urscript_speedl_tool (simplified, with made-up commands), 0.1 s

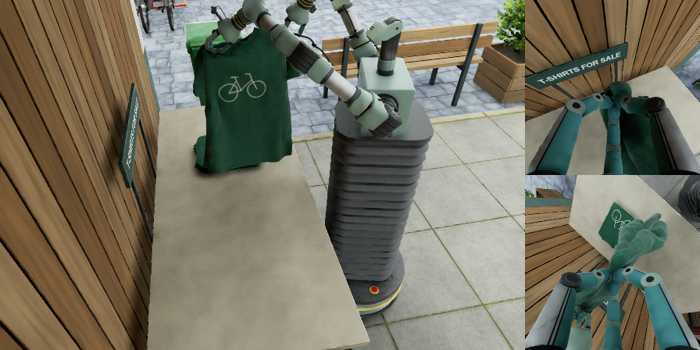R 71 611 1559, -43 87 23, 19 34 -92, 2, tips 0 -11 145, 8 4 143, -5 5 143. L -232 610 1476, -77 62 14, -11 -34 93, 0, tips 0 10 144, 5 -4 142, -5 -1 142. Base. Camera 2117, -2 65 76, 100 4 0

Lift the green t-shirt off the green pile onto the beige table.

right: speedl(in_tool([-0.003, 0.023, -0.007, -0.04, 0.08, 0.21]), a=5)
right: rq_move(222)
right: set_thumb([0.000, 0.000, 0.000])
right: set_index([0.000, 0.000, 0.000])
right: set_middle([0.000, 0.000, 0.000])
left: speedl(in_tool([-0.013, 0.009, 0.007, -0.01, 0.03, 0.10]), a=5)
left: rq_move(222)
left: set_thumb([0.000, 0.000, 0.000])
left: set_index([0.000, 0.000, 0.000])
left: set_middle([0.000, 0.000, 0.000])
set_base([0.000, 0.000, 0.00])
